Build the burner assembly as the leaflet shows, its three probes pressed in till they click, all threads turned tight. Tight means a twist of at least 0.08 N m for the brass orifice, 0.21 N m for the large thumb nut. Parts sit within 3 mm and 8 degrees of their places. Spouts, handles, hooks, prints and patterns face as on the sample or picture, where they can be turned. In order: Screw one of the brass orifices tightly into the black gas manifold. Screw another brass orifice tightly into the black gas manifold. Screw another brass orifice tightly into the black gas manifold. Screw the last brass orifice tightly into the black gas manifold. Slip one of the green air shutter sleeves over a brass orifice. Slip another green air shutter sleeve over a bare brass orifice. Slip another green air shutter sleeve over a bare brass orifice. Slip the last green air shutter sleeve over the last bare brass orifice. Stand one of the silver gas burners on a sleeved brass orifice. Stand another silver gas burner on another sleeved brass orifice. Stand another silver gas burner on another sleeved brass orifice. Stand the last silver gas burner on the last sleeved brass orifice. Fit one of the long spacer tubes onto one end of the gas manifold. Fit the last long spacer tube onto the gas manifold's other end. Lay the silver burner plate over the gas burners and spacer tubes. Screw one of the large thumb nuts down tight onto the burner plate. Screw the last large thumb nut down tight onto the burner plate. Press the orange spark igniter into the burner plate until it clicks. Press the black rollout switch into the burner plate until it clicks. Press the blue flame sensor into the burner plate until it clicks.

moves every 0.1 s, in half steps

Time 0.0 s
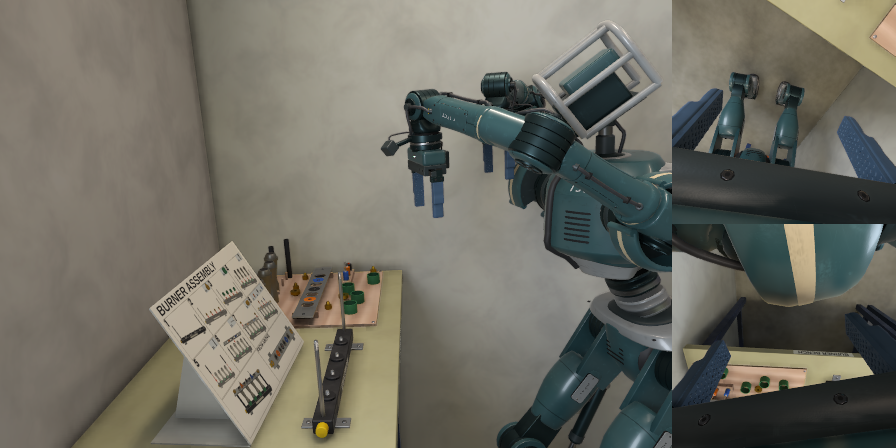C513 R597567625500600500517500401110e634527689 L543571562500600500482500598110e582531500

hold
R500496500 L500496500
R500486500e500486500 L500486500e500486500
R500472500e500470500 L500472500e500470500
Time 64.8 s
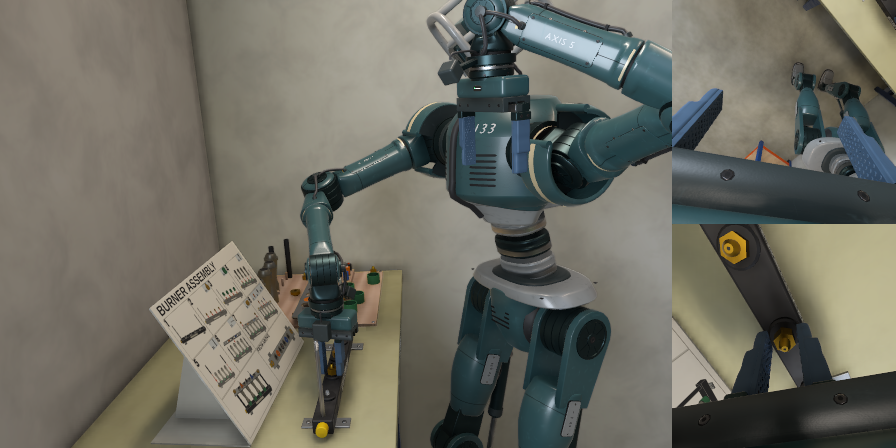C513 R486643532500600499595500470025e487564603 L556536474500600500460500592110e614515443

R500498500500482500500
hold
R500500500
R500500500500502500475
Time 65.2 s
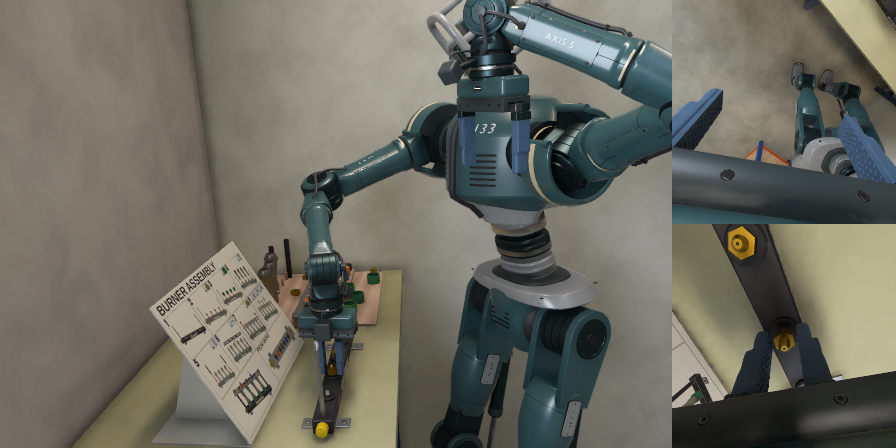C513 R487643532500600499597500474025e487563603 L556536474500600500460500592110e614515443

hold
hold
hold
hold
hold
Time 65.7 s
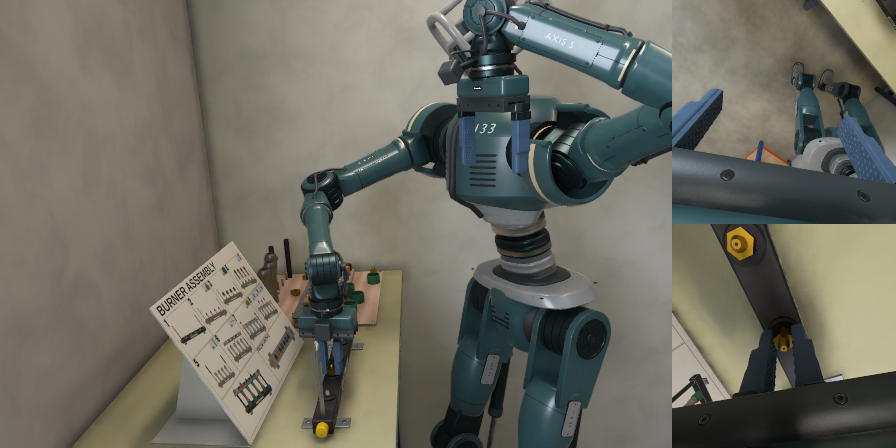C513 R487643532500600499597499474016e487563603 L556536474500600500460500592110e614515443

R500500500500544500500
R500502500500588500500
R500502500500606500500
R500502500500608500500e507520506
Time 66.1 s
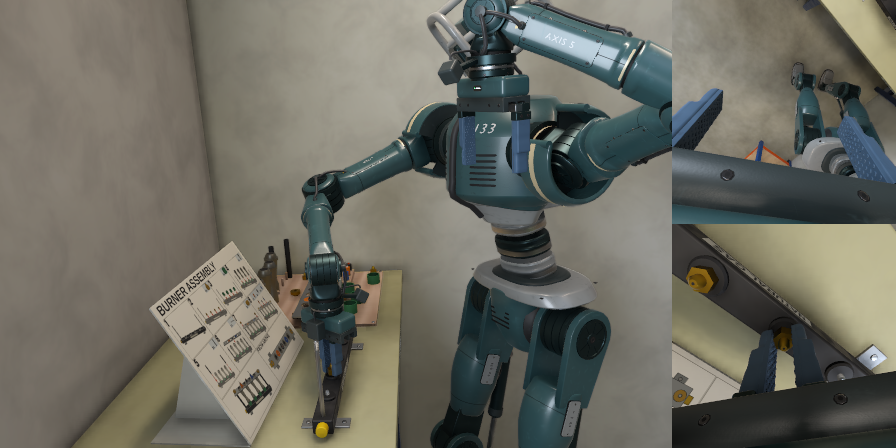C513 R487643532500600499565499424016e487565603 L556536474500600500460500592110e614515443

R500502500500608498500
R500502500500606498500
R500502500500606500500
R500502500500608500500
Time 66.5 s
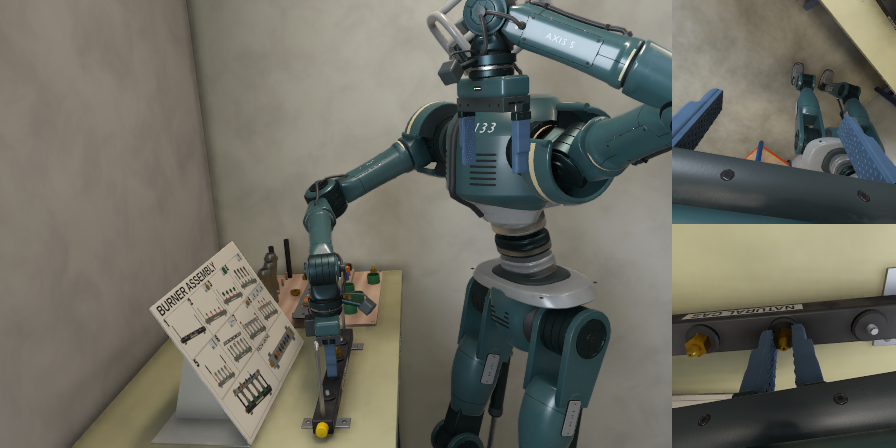C513 R487643532501600499491499400016e489569604 L556536474500600500460500592110e614515443

R500502500500608500500
R500502500500608500500
R500502500500608500500
R500502500500608498500
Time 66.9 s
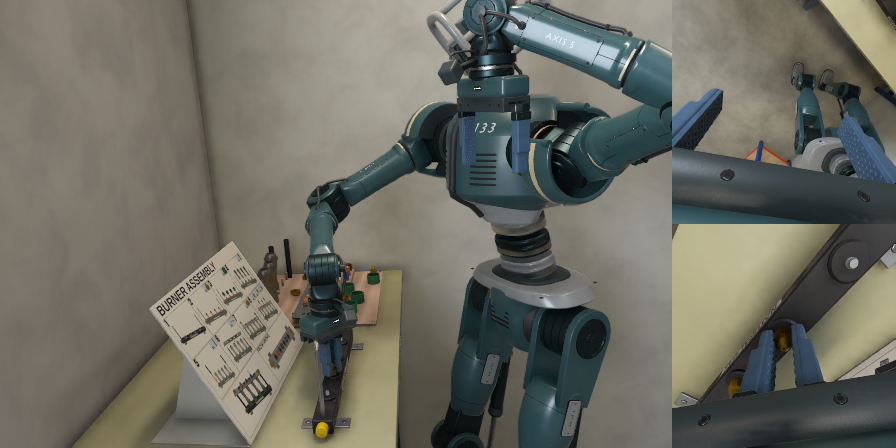C513 R487643532501600499423500437016e490572605 L556536474500600500460500592110e614515443

R502502500500608498500
R502502500502606500500
R502502500502606498500
R502502500500608498500
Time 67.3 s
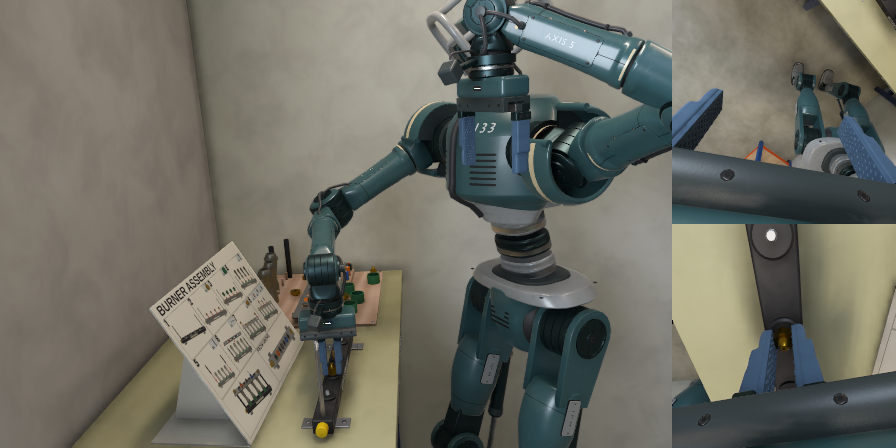C513 R486643532501600499401501510016e491575606 L556536474500600500460500592110e614515443

R502502500500608500500
R502502500500608500500
R502502500500608498500e516528501
R502502500500608498500
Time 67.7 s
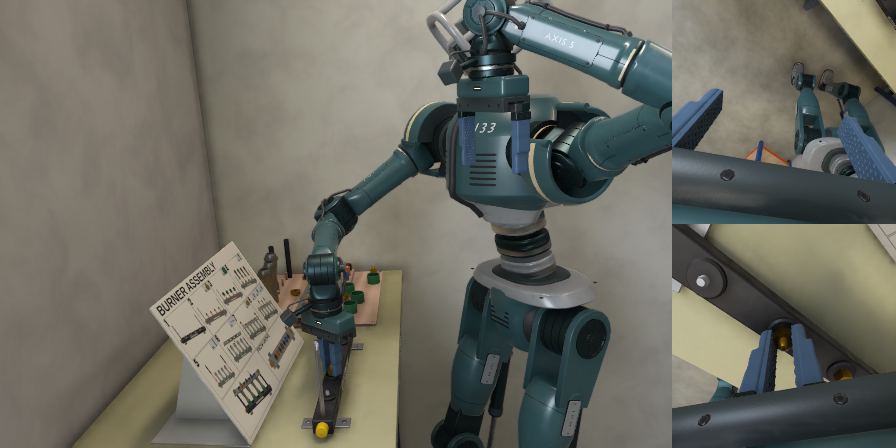C513 R486643532501600499438502578016e494580607 L556536474500600500460500592110e614515443

R502502500500608498500
R502502500502608498500
R502502500502606498500
R502502500500606498500
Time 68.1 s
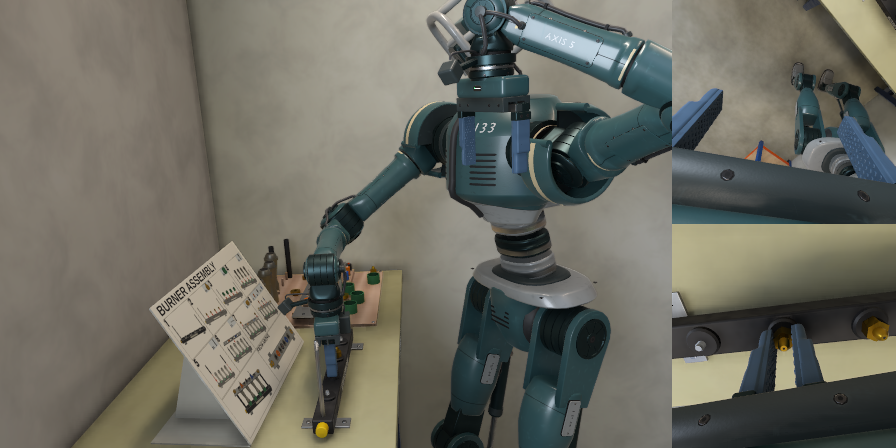C513 R486643532501600499511501599016e497584607 L556536474500600500460500592110e614515443

R502502500500608500500
R502502502502602498500
R502502502502574498500
R502502502500540500510
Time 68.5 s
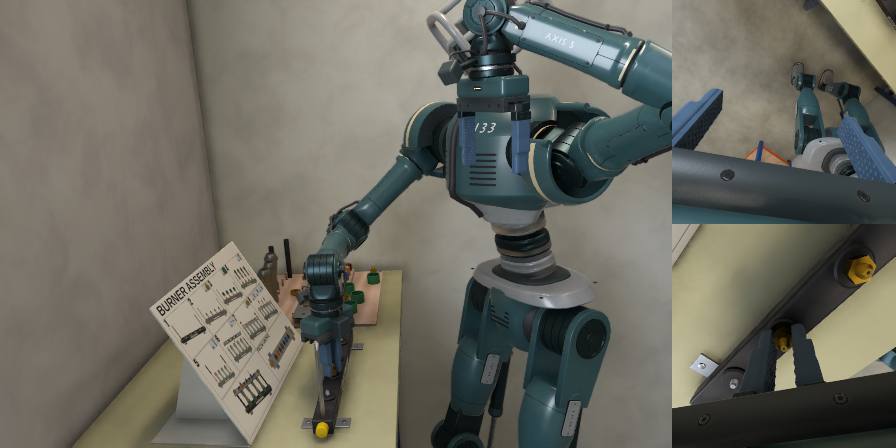C513 R486643532500600499568501574016e500589606 L556536474500600500460500592110e614515443

R502502502500516500509
hold
hold
R500500498500492500500
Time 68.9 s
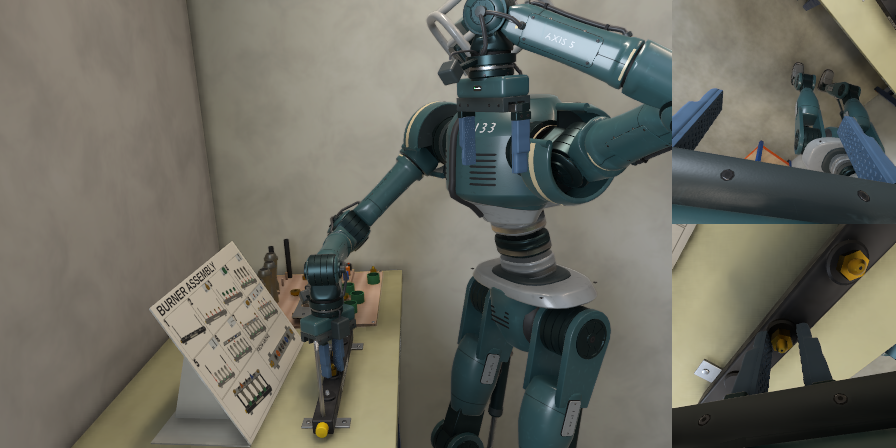C513 R487644533500600499570501571025e501589606 L556536474500600500460500592110e614515443

R500500498500456500500
R500500500500414500500
R498500500500392500500
R500500500500388500500
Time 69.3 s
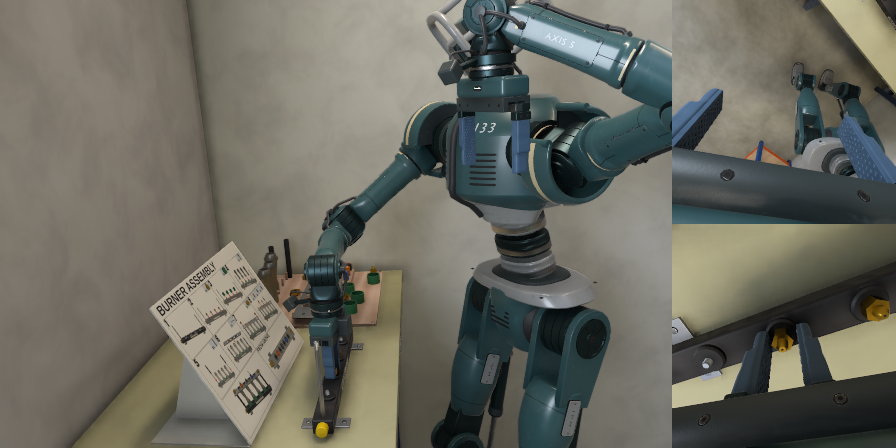C513 R487644532501600499515501599025e498586606 L556536474500600500460500592110e614515443

R500498500498388500500
R500498500498390500500
R500500500500390500500
R498500500500388500500
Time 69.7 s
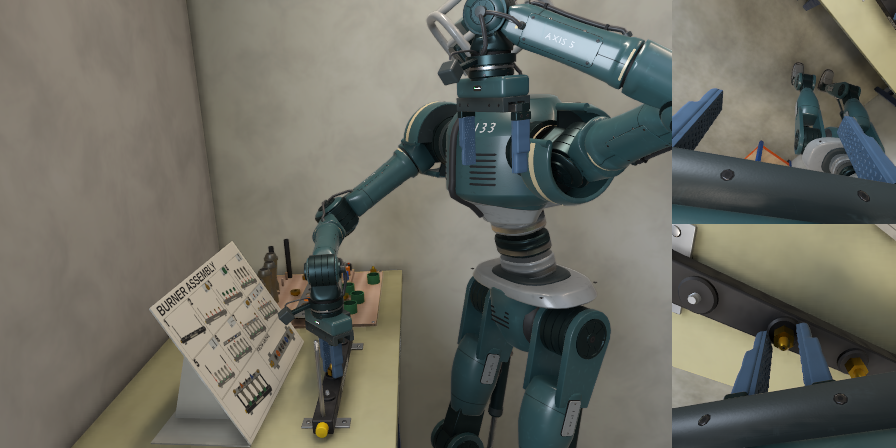C513 R487644532501600499439501579025e494580607 L556536474500600500460500592110e614515443

R498500500500388500500e490484498
R500500500498388500500
R502500500498388500500
R500498500500388500500
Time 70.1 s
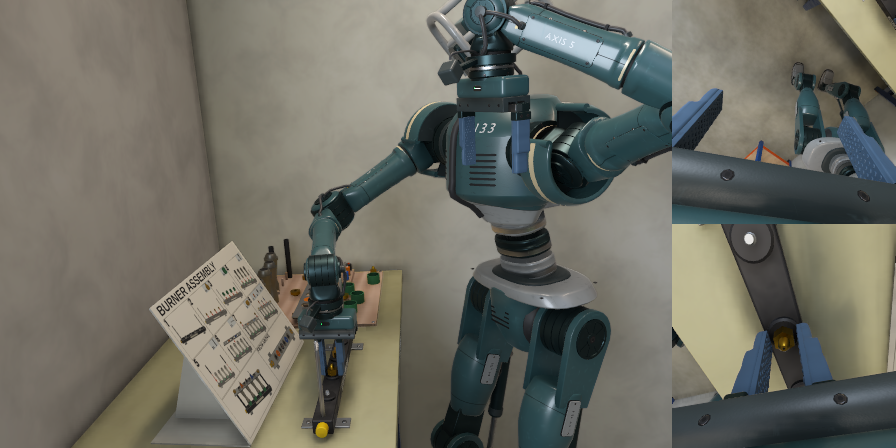C513 R487644533501600499400501508025e492577606 L556536474500600500460500592110e614515443

R500498500500390500500
R500500498500388500500
R500500500500388500500
R500500500500388500500
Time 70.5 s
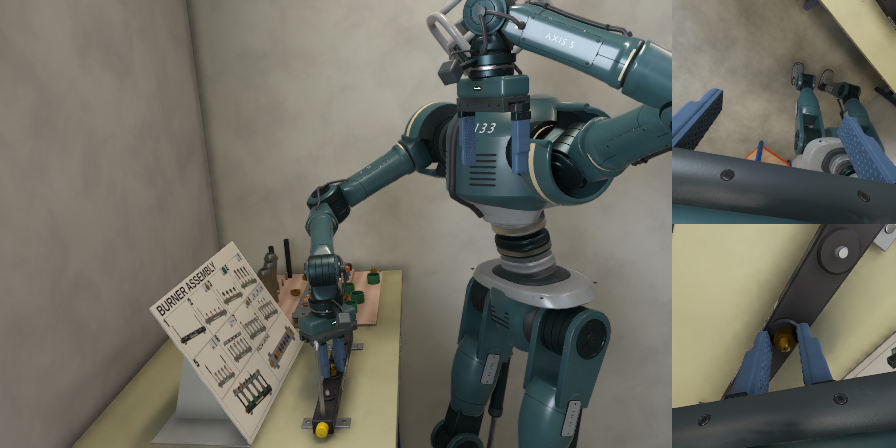C513 R487643532501600500426500433025e490572605 L556536474500600500460500592110e614515443

R500500500500390500500
R500500500500390500500
R498500500500388498500
R498500500500394498500
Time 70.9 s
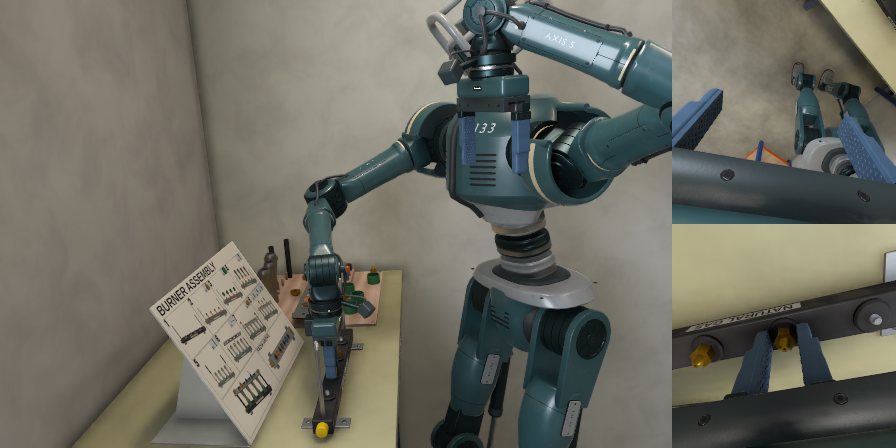C513 R486644532501600500498500400025e489568604 L556536474500600500460500592110e614515443

R500500500498424500500
R500500500500458500500
R500500502500484500500
R500500500500496500500
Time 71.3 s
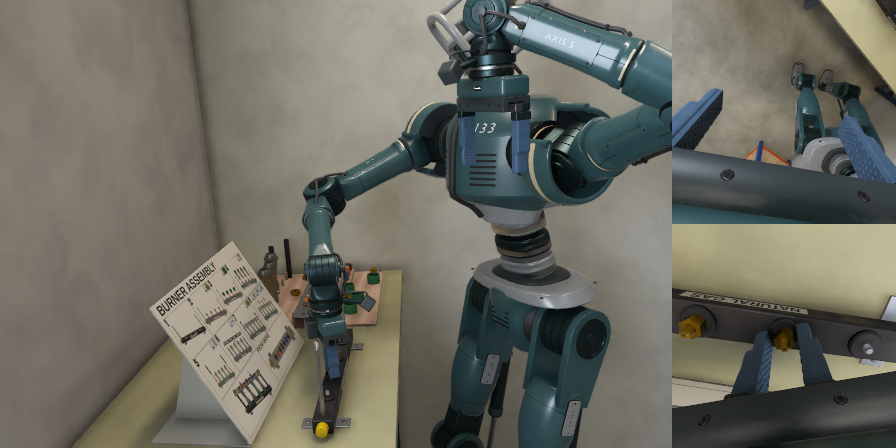C513 R487644533501600500526499403025e488567604 L556536474500600500460500592110e614515443

R500500500
R500500500500500500475
hold
R500500500
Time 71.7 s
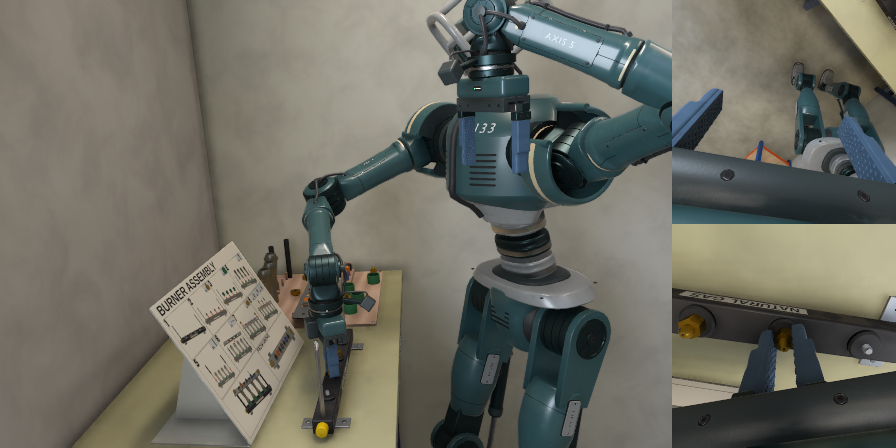C513 R487644532501600499526499403017e488567604 L556536474500600500460500592110e614515443

hold
R500500500500508500500
R500500500500546500500
R500500500502586500500
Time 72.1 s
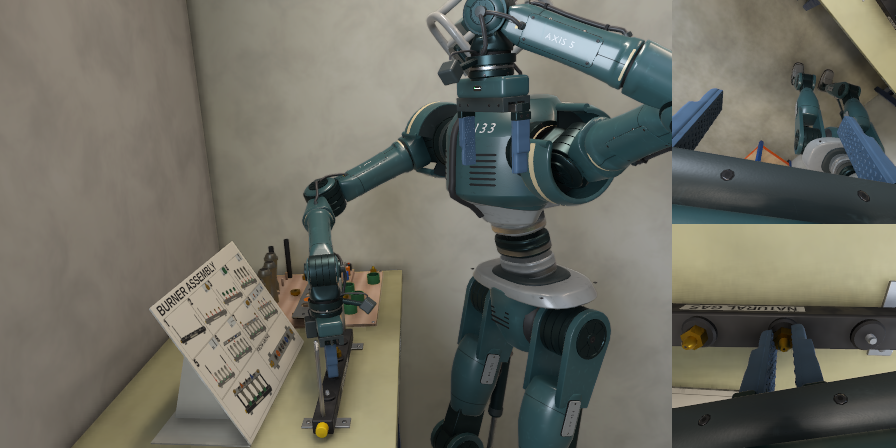C513 R487644532501600499504499400016e488567604 L556536474500600500460500592110e614515443

R500500500502606500500e507518506
R500500500500610500500
R500500500500610500500
R500500500500610500500
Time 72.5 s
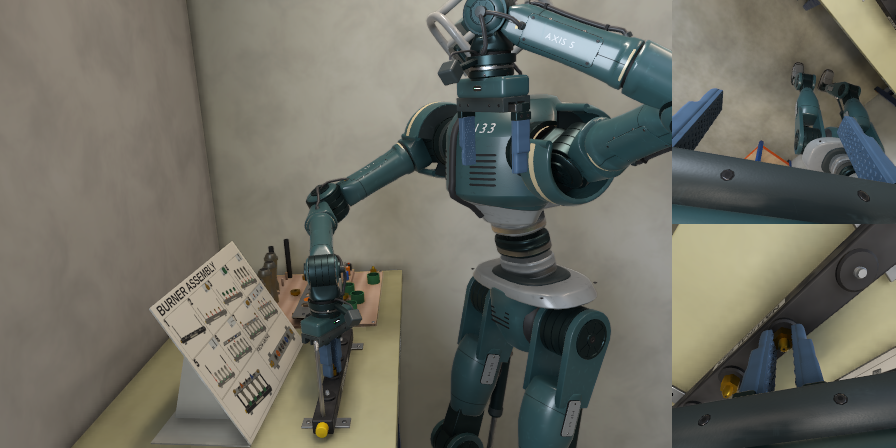C513 R487644532501600499431500428016e490571605 L556536474500600500460500592110e614515443

R500500500500608500500
R500500500500610500500
R502500500500610500500
R502500500502610498500
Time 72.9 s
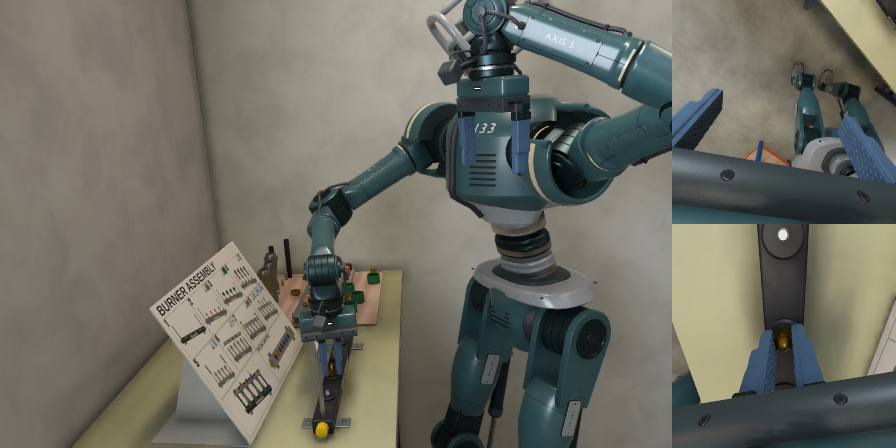C513 R487644532501600499400501500016e491575606 L556536474500600500460500592110e614515443

R502500500500610498500
R502500500500610500500
R502500500502610498500
R502500500500610498500e516528501
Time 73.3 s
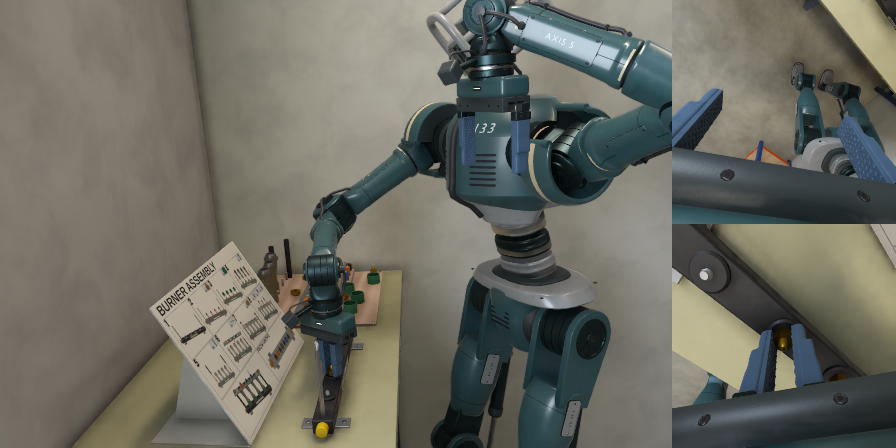C513 R486644532501600499431502573016e493579606 L555536474500600500460500592110e614515443

R502500500500610500500
R502500500502610500500
R502502500500610498500
R502502500500606498500
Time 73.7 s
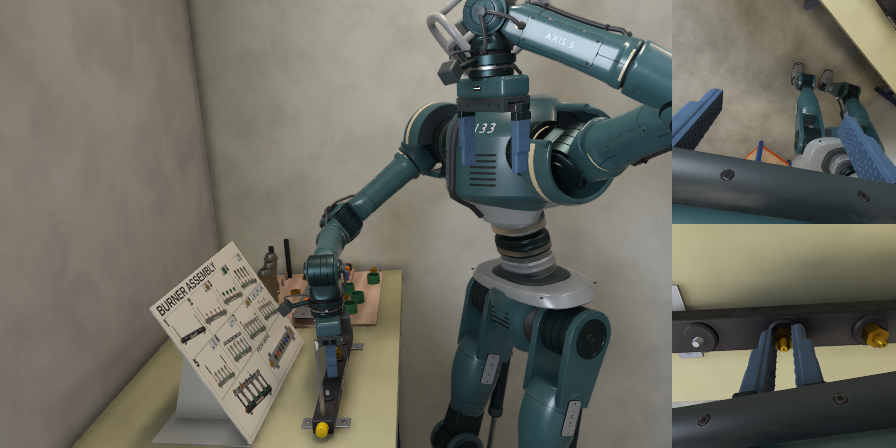C513 R486644532501600498505502600016e497584607 L556536474500600500460500592110e614515443

R502502500502576498500
R502502500500542498500
R500502502500520500500
R500502502
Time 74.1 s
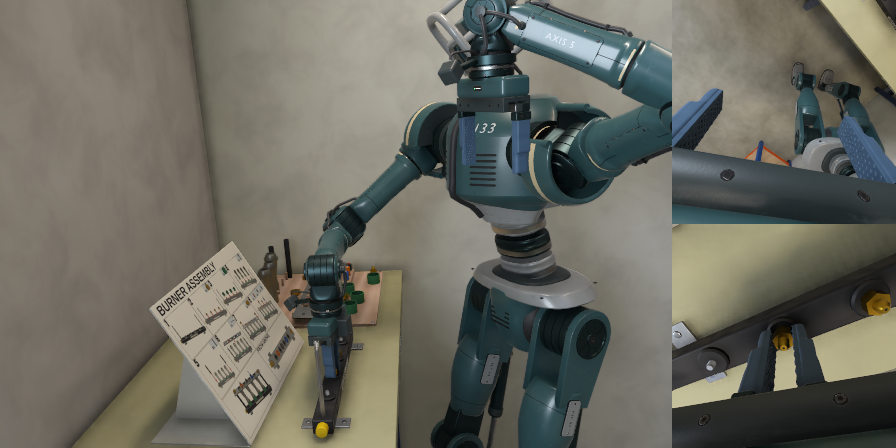C513 R487644532501600498531501595017e498586606 L556536474500600500460500592110e614515443

hold
hold
R500502502500502500510
R500502502500502500509
hold
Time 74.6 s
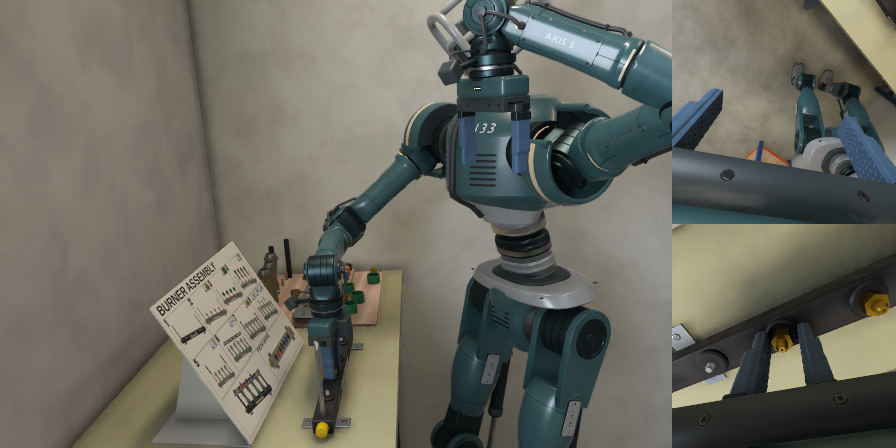C513 R487644533501600499532501595026e498586607 L556536474500600500461500592110e614515443

hold
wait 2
R500484500
R499468504500500500509
R496458520
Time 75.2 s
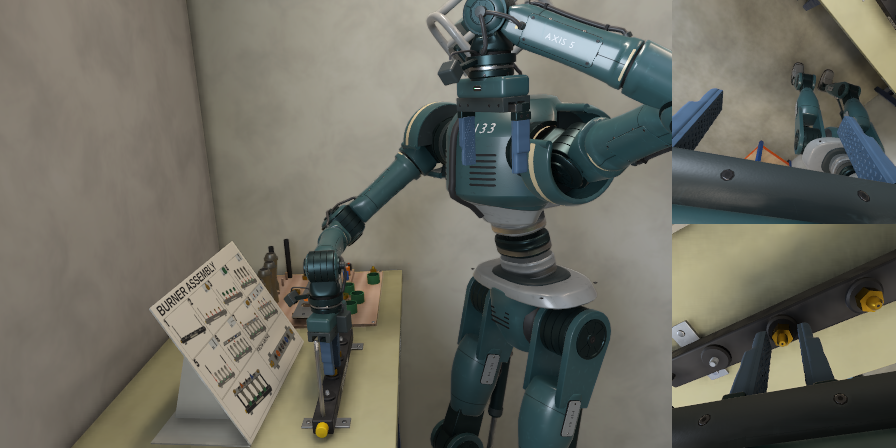C513 R486641533501600498532501595032e497585607 L556536474500600500460500592110e614515443

R495458542500498500500
R489464571500496500500
R486474591500494500500
R486480603502494500500
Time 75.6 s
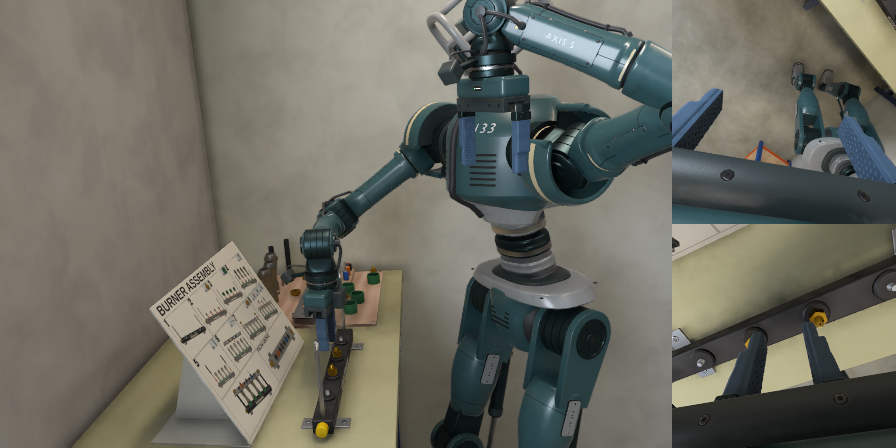C513 R485633546500600498530502595035e494583621 L556536474500600500460500592110e614515443

R487482606502492498500
R485482605500492498500
R485482605500494500500
R485486607500494500500
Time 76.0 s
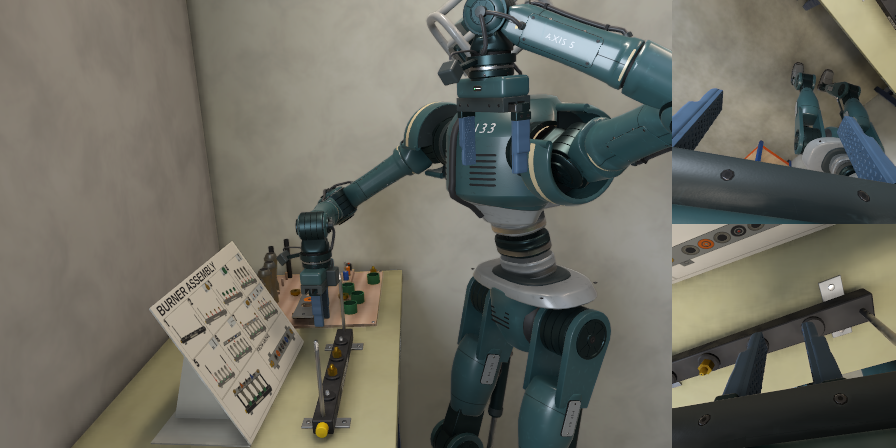C513 R482629569500600498525501597035e495579643 L556536474500600500460500592110e614515443

R485490607502492500500
R485496605502492500500
R485502605500494500500
R487506608500494500500
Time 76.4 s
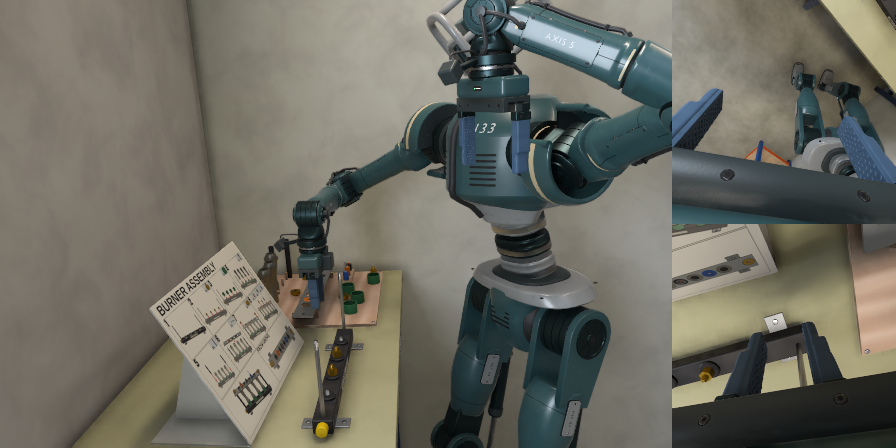C513 R479628592500600499520501598035e502572664 L556536474500600500460500592110e614515443

R487508608500494500500
R485510607500494498500
R485510607500494498500
R487510608502492500500
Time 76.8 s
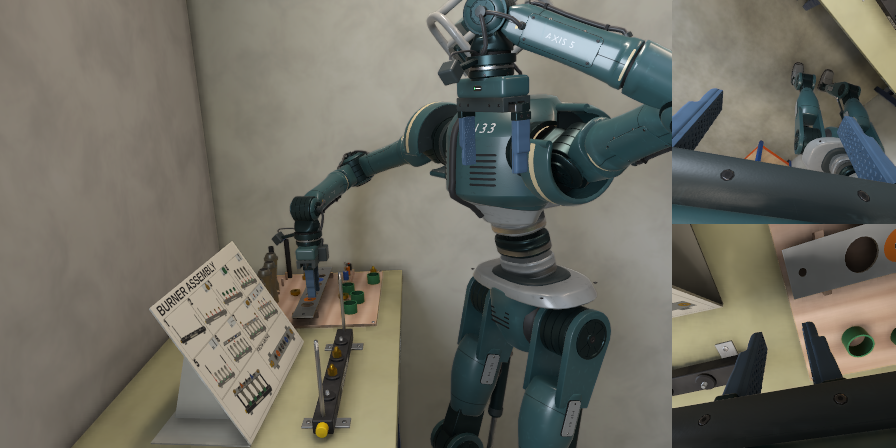C513 R476629615500600499515501599035e512561680 L556536474500600500460500592110e614515443

R487508608502492502500
R485508607500494500500
R485510607500494500500
R487510608500494500500
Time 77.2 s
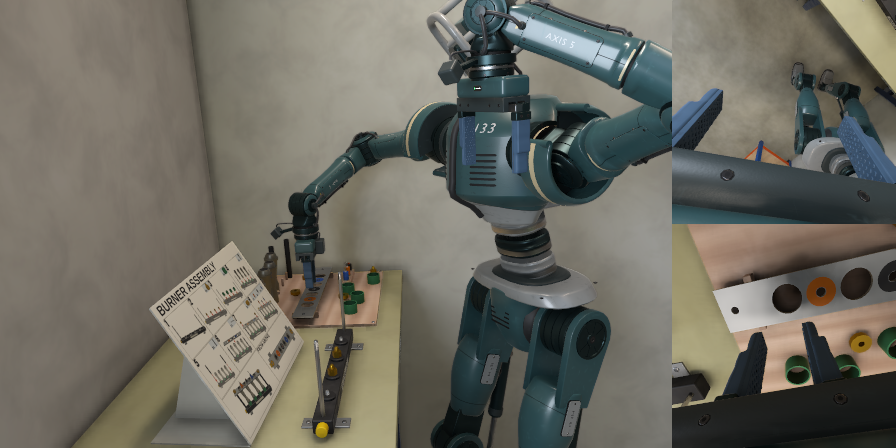C513 R473631638500600499510501599035e521549689 L556536474500600500460500592110e614515443

R487510606500494500500
R487510606500492500500
R487510606500492500500
R487508608500492500500
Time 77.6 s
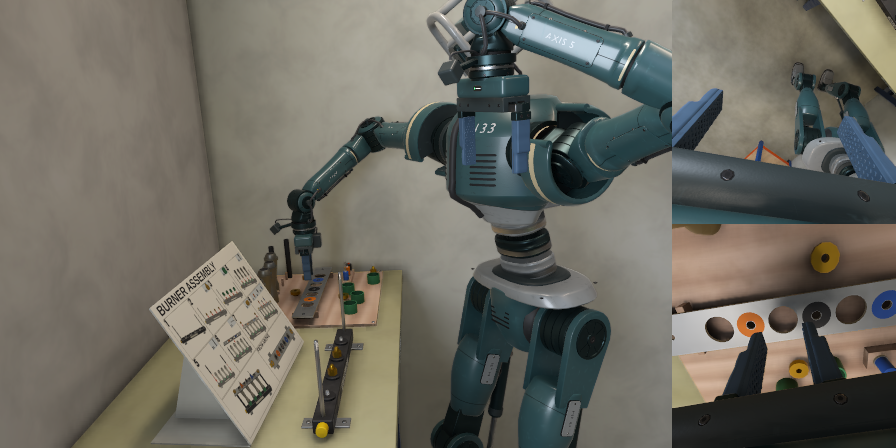C513 R470633661499600499505501600035e526540692 L556536474500600500460500592110e614515443

R487508606502494500500
R487510606502494500500
R487510606500492500500
R487508606500492500500
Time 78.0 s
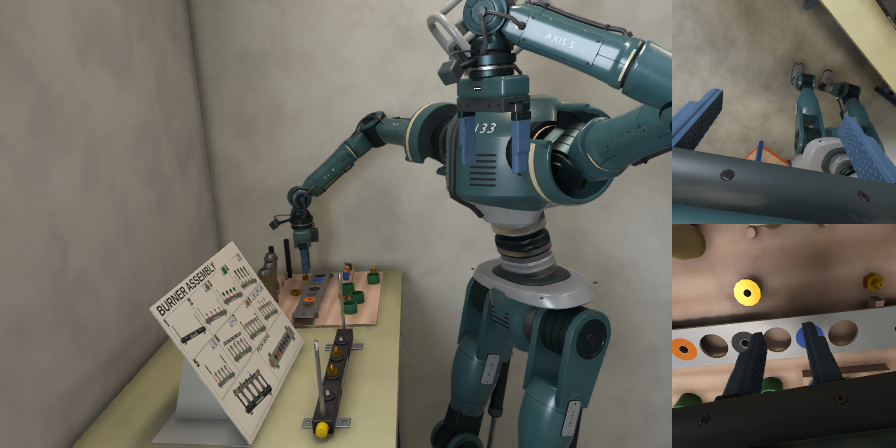C513 R467635684499600499500501600035e528537693 L556536474500600500460500592110e614515443

R486510603500492500500
R487510597500494500500
R490512584500494500500
R494516554
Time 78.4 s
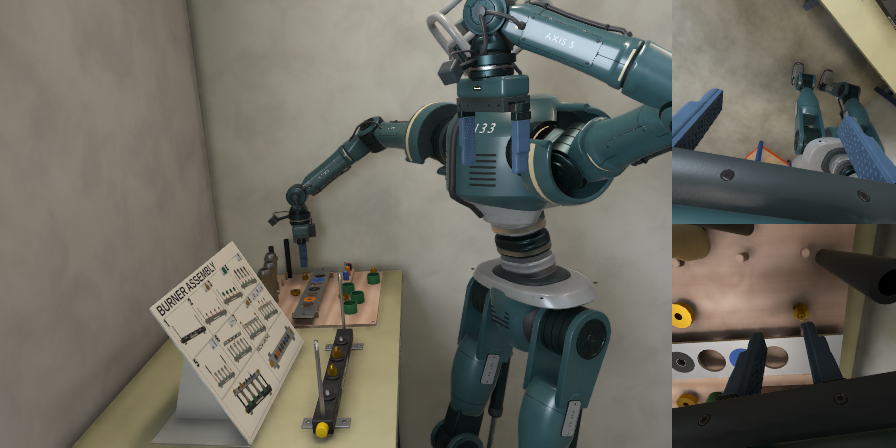C513 R464637705499600499495501600035e526542692 L556536474500600500460500592110e614515443

R499522522
R499514506
R500506502
hold
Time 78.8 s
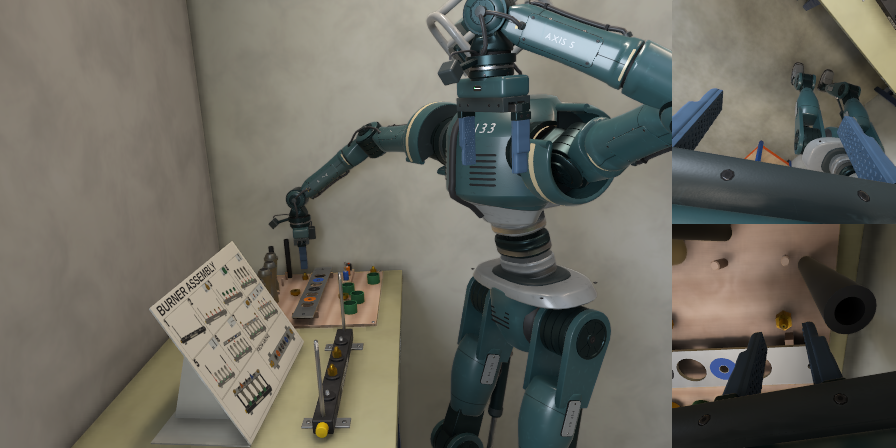C513 R464640708499600499495501600035e525544691 L556536474500600500460500592110e614515443

hold
R498518498502500500500
R498538498
R498546498
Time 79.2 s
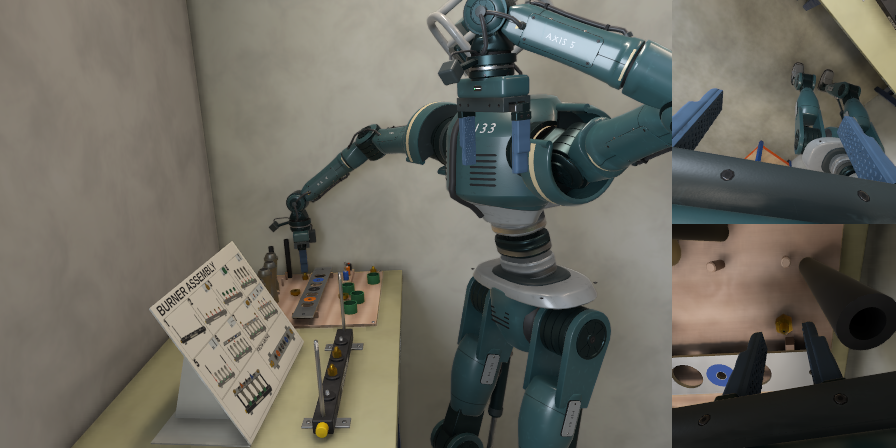C513 R464644707499600500495500600035e524547691 L556536474500600500460500592110e614515443

R500540500
R500526500
R500512500
hold
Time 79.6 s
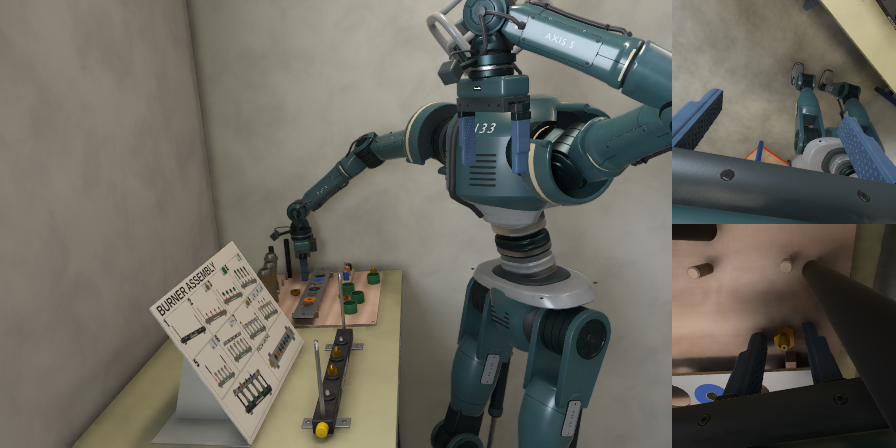C513 R464650708499600500495500600035e522552689 L556536474500600500460500592110e614515443

hold
R500500500502500500465
hold
hold
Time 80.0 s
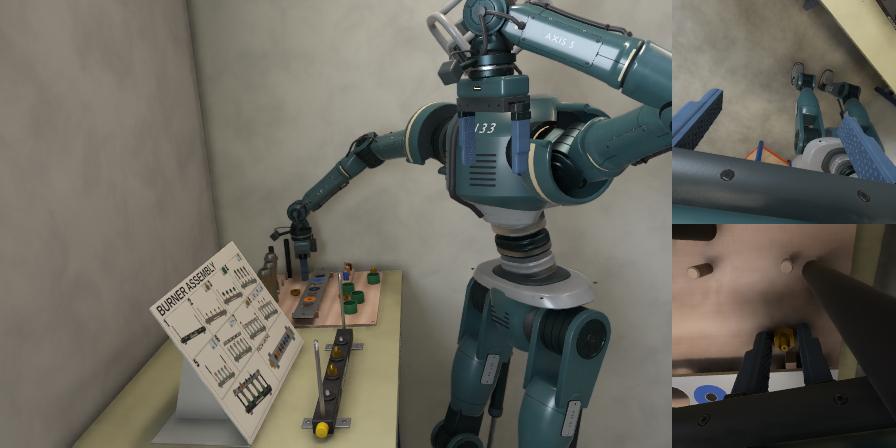C513 R464650708499600501495499600021e522551689 L556536474500600500460500592110e614515443

hold
hold
hold
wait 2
R500484498
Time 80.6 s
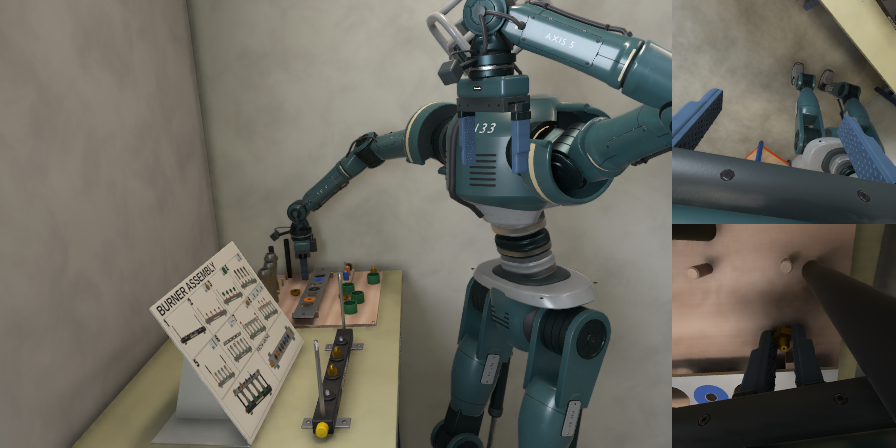C513 R464650708499600501495499600016e522551689 L556536474500600500460500592110e614515443

R499468494500498500500
R502458470500496500500
R506460442500492500500
R508470416500488500500
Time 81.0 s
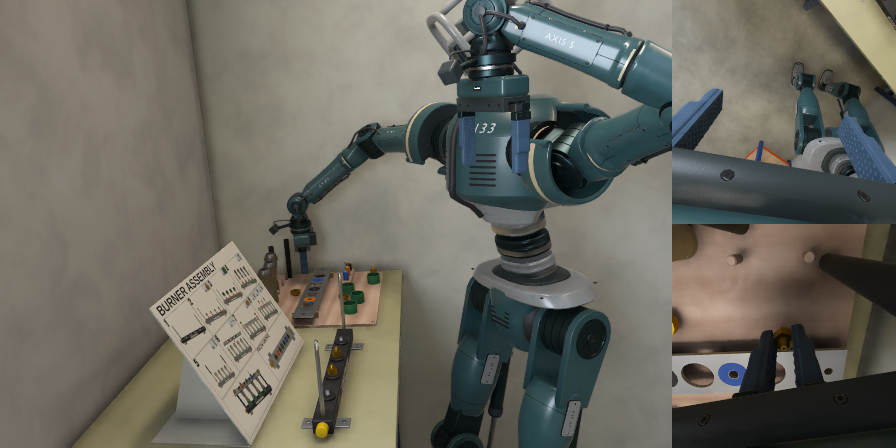C513 R464642701498600501492499600016e525544691 L556536474500600500460500592110e614515443

R510482398498486500500
R511488392498486500500
R511488392500486500500
R510488390500486500500
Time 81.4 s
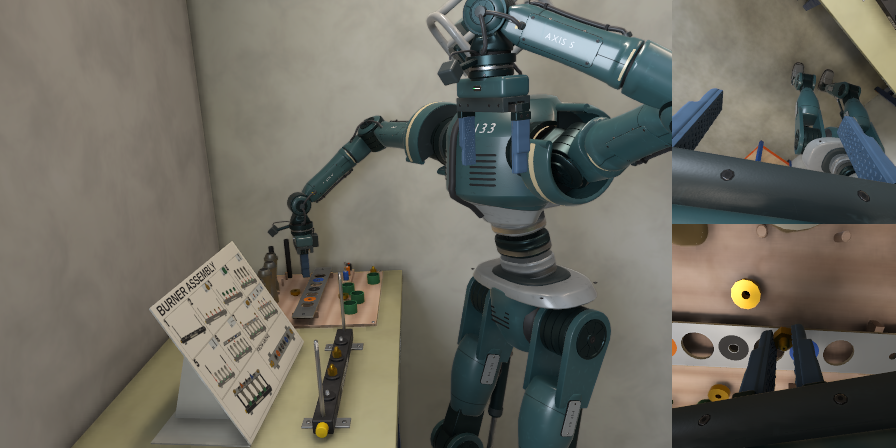C513 R467639679498600501481499598016e526540692 L556536474500600500460500592110e614515443

R510488390500486500500
R509490391500486500500
R511490392498486500500
R512488390498486500500
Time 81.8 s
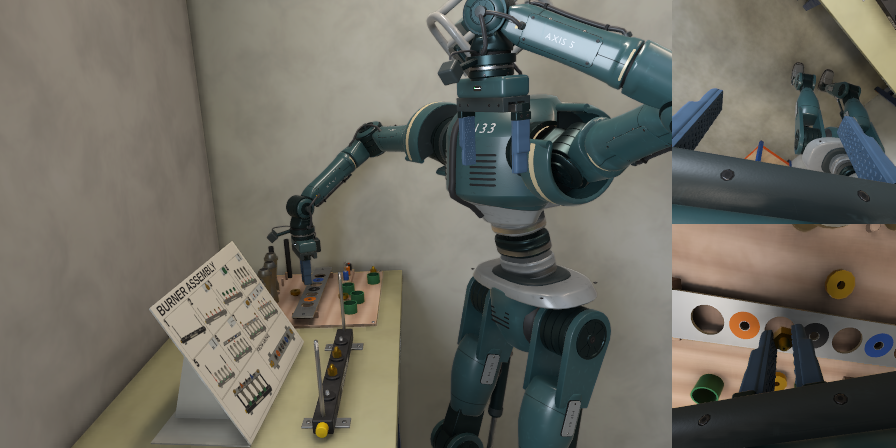C513 R469637655498600500471499596016e524545691 L556536474500600500460500592110e614515443

R510488390500486500500e470540479
R509490391500486498500
R509488391500486500500
R513488392500486500500
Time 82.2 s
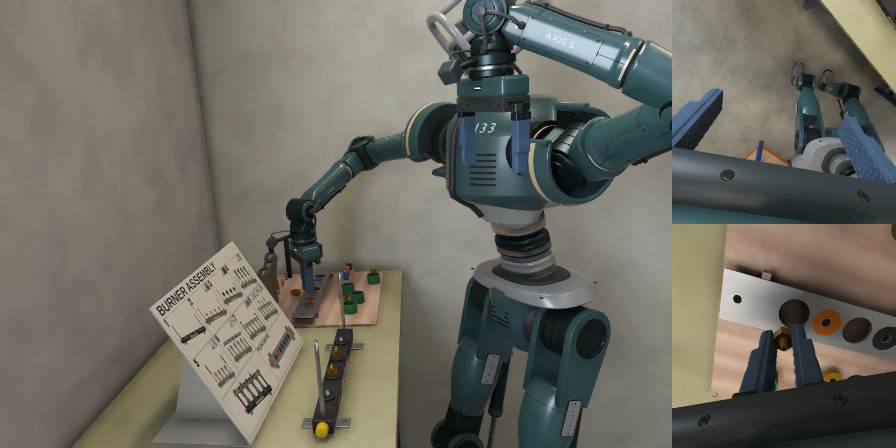C513 R471634632499600500461499592016e517554685 L556536474500600500460500592110e614515443

R512488390500486500500
R512488390498488500500
R510488390498486500500
R512490390500486500500
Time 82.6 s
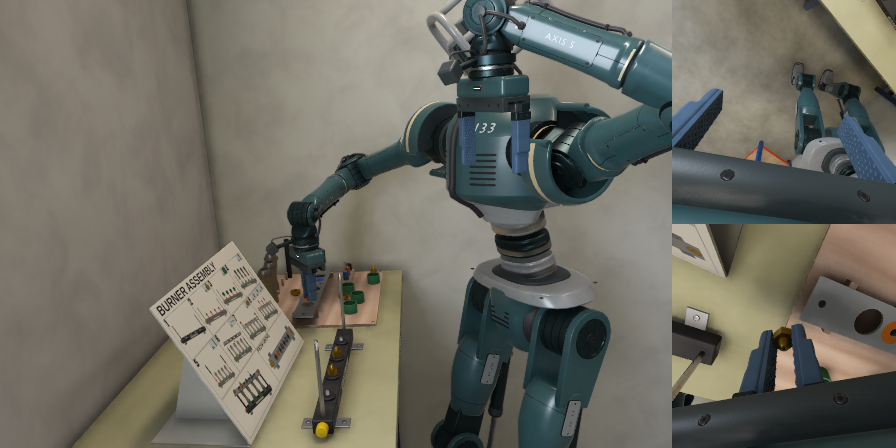C513 R474632608499600500452500588016e508566674 L556536474500600500460500592110e614515443

R512492390500486500500
R512492390500486500500e455534416
R512494390500486500500
R512496390500486500500
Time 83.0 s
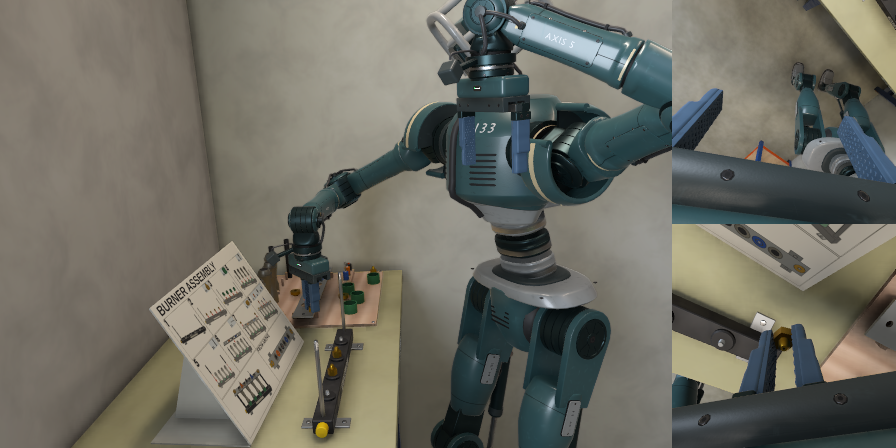C513 R476630587499600500444499583016e498574656 L556536474500600500460500592110e614515443

R513500392500486500500
R512502390500486500500
R512504390500486500500
R512504390498486500500
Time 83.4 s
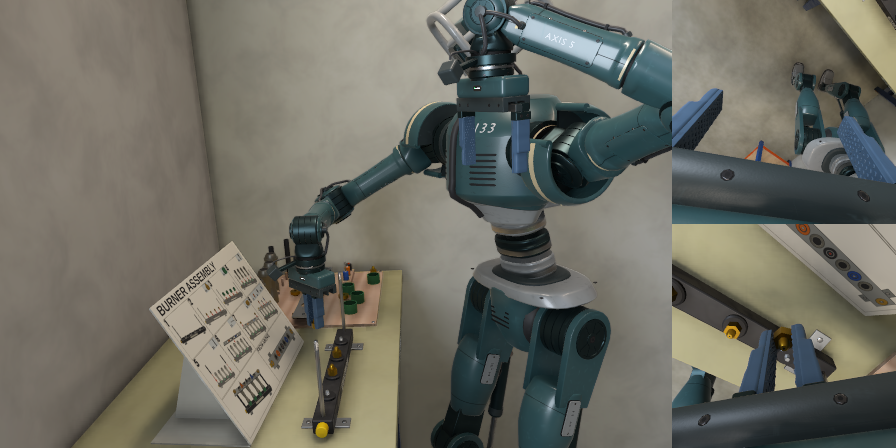C513 R479631561499600500435499576016e493579634 L556536474500600500460500592110e614515443

R514506390498486500500
R514506390498486502500
R512506390500486502500
R512504390500486500500
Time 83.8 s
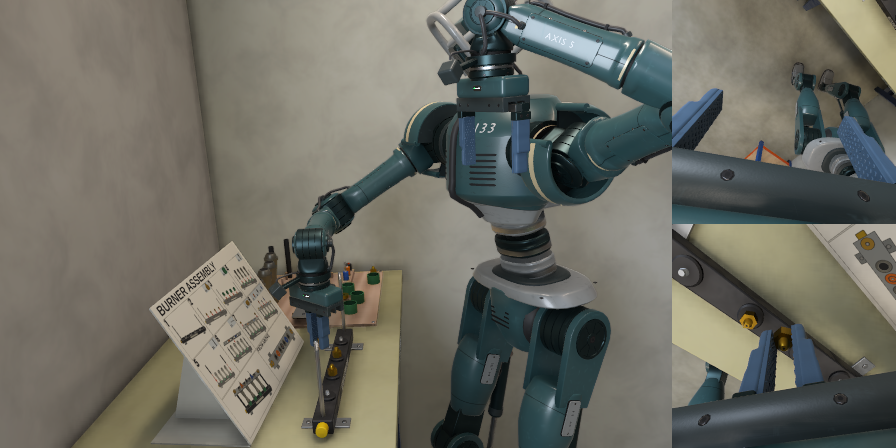C513 R481632537499600500427499569016e492579611 L556536474500600500460500592110e614515443

R513504392498486500500
R511504400498486500500
R511506412500488500500
R506512442500492502500
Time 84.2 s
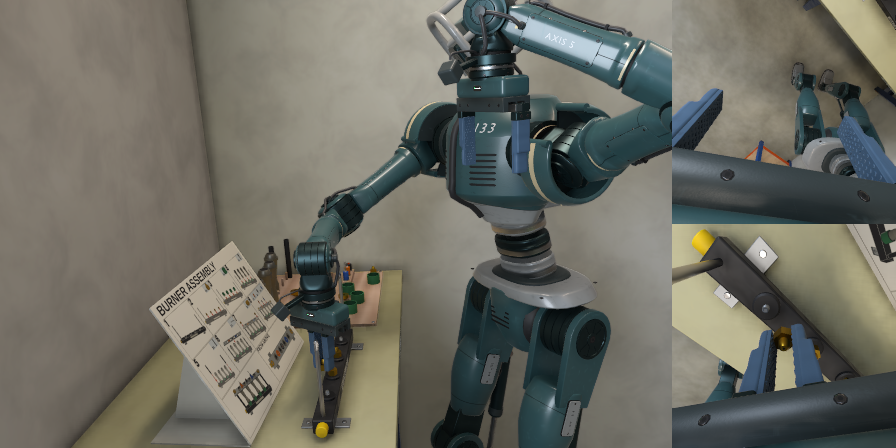C513 R483633516500600500421500561016e498575589 L556536474500600500460500592110e614515443

R502516474
R499512494
R500506498
hold
